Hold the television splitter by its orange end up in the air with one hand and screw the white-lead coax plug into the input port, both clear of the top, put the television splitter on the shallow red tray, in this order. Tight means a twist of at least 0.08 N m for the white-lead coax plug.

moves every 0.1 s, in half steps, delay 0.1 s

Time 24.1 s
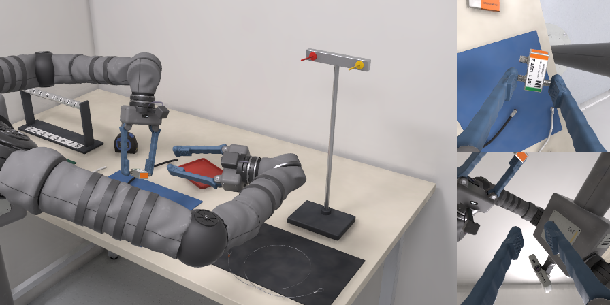C527 R465656547404500528476555420032e484647458 L438682579489592461413472459046e370632639

R458482575506500497500 L508438514454552480500
R451480588507500499500 L507440516453550479500
R448478593509500497500e501510565 L507440516453546476500e506496497
R449480592509502497500 L507442516454542474500
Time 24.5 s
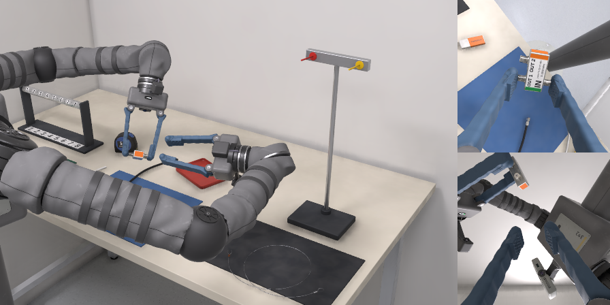C527 R459654558404500528477557421032e484650465 L439671581483580442403476496046e370629639

R454480582 L507446516458536473500
R462482568504502499500 L507454513465530478500
R471488551504502499500 L505462511472522482500
R480492535 L504472507481514488500
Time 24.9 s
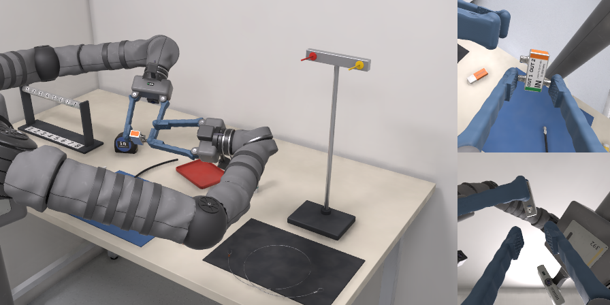C527 R450650573404500528478560423032e484651476 L440661584479566428403493522046e371628639

R490496518
hold
hold
hold
